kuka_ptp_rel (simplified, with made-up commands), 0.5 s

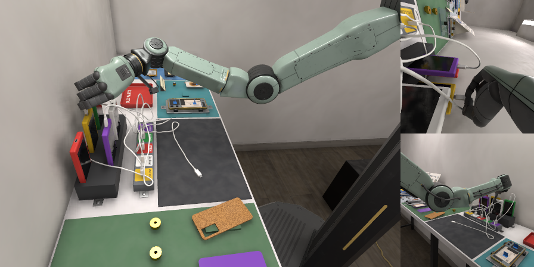R joints -33 45 62 67 -62 -124, 656 594 195, 53 71 -46, -68 68 27, 0, tips 20 49 128, 26 60 130, 8 54 76, -14 52 68. Torso joints 623. Base. Camera 108 832 532, 44 -66 -61, -79 -61 9

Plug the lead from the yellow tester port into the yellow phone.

PTP_REL {A1 -0.03, A2 -0.07, A3 -0.35, A4 0.18, A5 0.18, A6 -0.40}
